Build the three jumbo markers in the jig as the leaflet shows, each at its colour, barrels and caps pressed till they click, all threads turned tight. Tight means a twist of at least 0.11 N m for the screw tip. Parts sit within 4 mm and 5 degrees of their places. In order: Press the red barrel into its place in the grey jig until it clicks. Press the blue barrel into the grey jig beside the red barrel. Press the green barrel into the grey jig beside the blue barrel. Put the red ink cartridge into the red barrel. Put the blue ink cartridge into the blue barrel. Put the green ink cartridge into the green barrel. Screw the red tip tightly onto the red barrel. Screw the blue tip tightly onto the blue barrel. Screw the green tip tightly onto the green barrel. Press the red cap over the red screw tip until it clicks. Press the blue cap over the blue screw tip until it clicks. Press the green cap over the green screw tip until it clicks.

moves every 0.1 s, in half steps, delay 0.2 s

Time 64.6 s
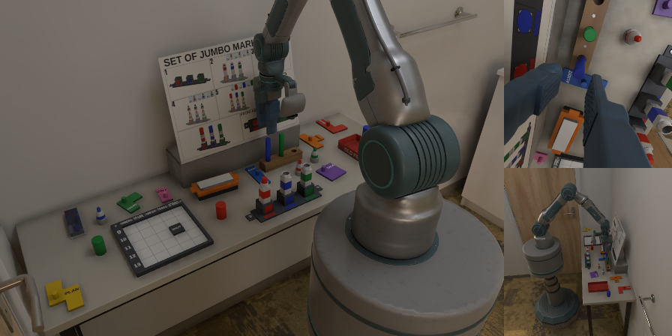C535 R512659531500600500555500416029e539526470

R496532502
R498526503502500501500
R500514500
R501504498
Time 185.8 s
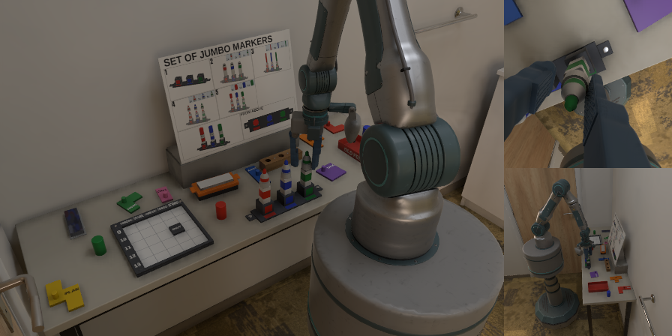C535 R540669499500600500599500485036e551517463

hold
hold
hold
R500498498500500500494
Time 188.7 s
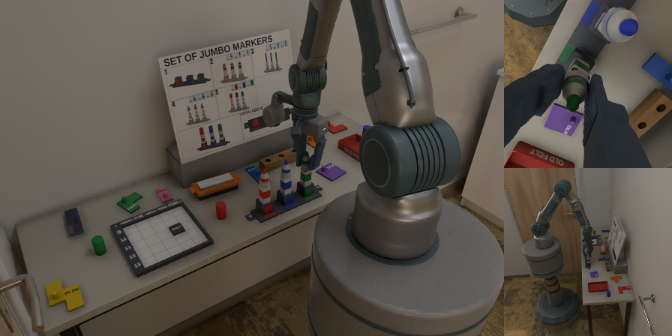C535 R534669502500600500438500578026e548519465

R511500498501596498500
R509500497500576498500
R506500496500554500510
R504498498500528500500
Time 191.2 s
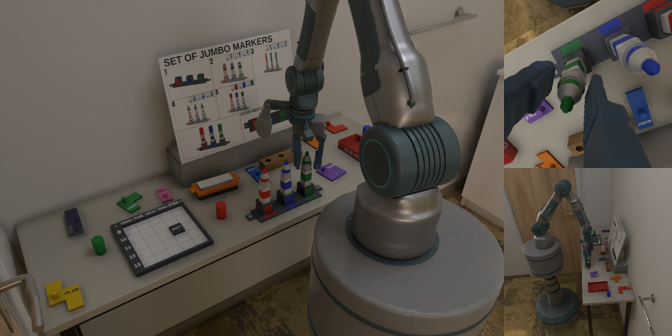C535 R532669500500600500400500497036e546518463

R510498482500382500500
R514498485500382500500
R515498489500384500500
R517496493500384500500
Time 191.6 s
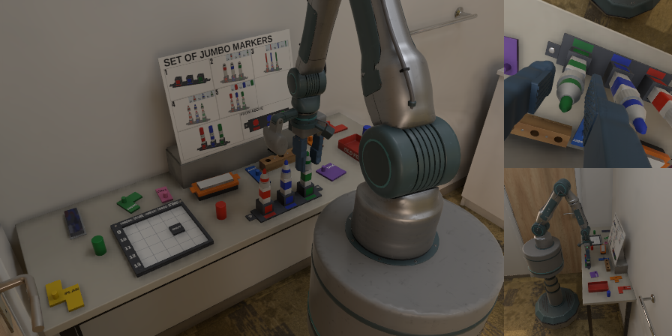C535 R534669496500600501434500425036e547517462

R517498495499384498500
R516498499500382498500
R516498502500382500500
R515496505500384500500
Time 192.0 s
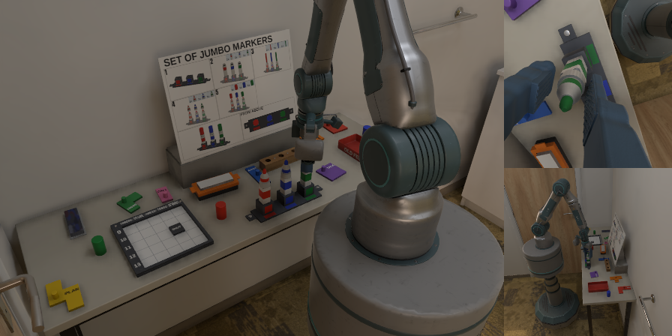C535 R537669495500600500510500400036e549517462

R515498506500386500500
R511498508501392498500
R508498509501404499500
R501496509502424499500
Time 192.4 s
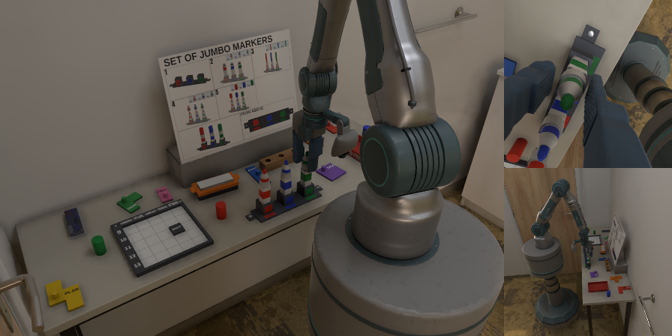C535 R540669497499600499579500439036e551517463

R499498507500446500485
R497498503500472500500
hold
hold
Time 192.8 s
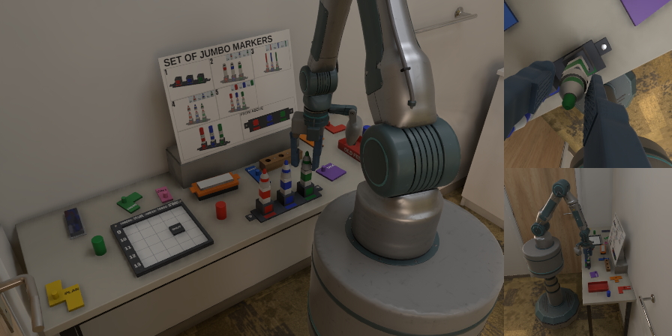C535 R540669499500600499599500483030e551518464

hold
R497498496500500502494
hold
hold
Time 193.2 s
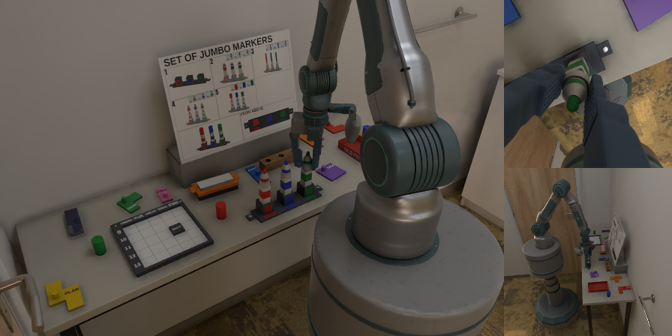C535 R540669499500600499599500484026e551518464

hold
R499498494500526500500
R497498492500554500500
R495498489500582500500
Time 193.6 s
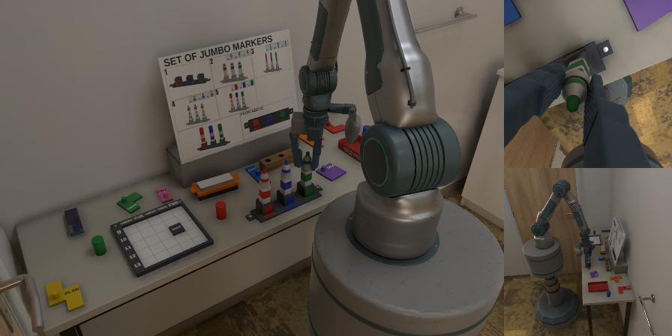C535 R540669499500600499596500473026e551518464

R493500487501598502500
R491500487501610502500
R488500489500616500500
R485500493499616502500
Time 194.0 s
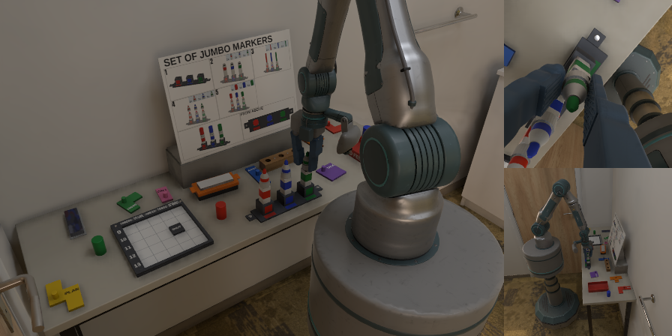C535 R539670497500600500565500424026e550517463

R485500494499616502500
R486498498500616500500
R486498499500618500500
R486498502500618502500
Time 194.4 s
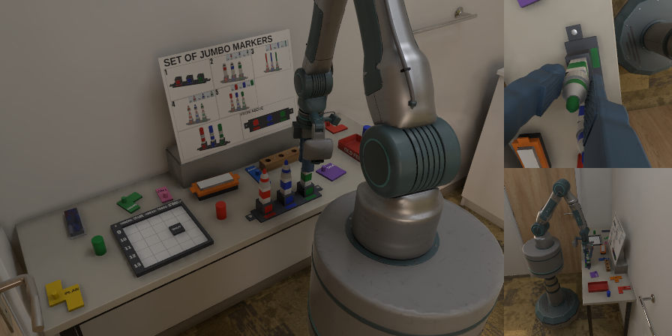C535 R536670496500600500489500401026e548517462

R489498504501616502500
R491498508500616500500
R491498508500616500500
R495498511500618500500
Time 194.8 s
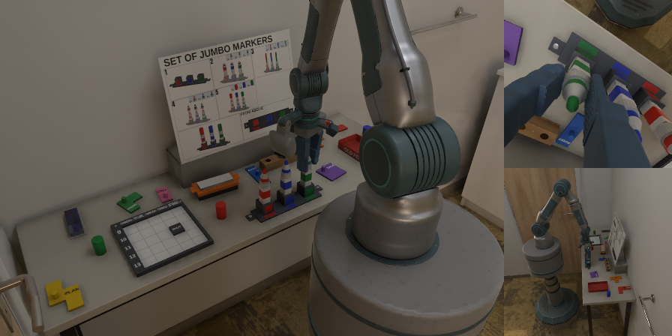C535 R534670498500600500419500441026e547518463

R498498510501618503500
R500498510502616502500
R502498510500616500500
R506498509500616500500
